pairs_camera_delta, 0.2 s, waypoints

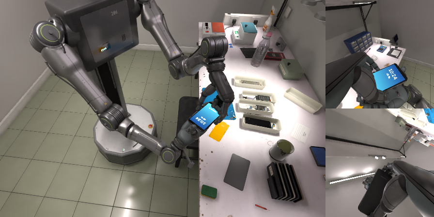R 171 30 691, 18 -62 -76, 73 -43 53, 114, tips 18 -25 140, 25 137 141, 4 137 142, -15 137 137, -33 128 119. L 174 22 692, -34 78 52, -68 -59 44, 44, tips 17 -13 148, 18 -98 149, 7 -52 81, -12 -48 73, -25 -48 65. Camera 1658, -1 -64 -77

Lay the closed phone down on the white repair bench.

R: position x=+0 y=+0 z=+0 thumb thumb_x=-1 thumb_y=+38 thumb_z=+8 index index_x=-1 index_y=-24 index_z=+7 middle middle_x=+1 middle_y=-12 middle_z=+3 ring ring_x=+0 ring_y=-3 ring_z=+1 little little_x=+0 little_y=+2 little_z=-1 | L: position x=+1 y=-3 z=-2 grip=-15 thumb thumb_x=+1 thumb_y=-21 thumb_z=-2 index index_x=+2 index_y=+21 index_z=-2 middle middle_x=+0 middle_y=+0 middle_z=-4 ring ring_x=+0 ring_y=-1 ring_z=-2 little little_x=+0 little_y=+0 little_z=-3
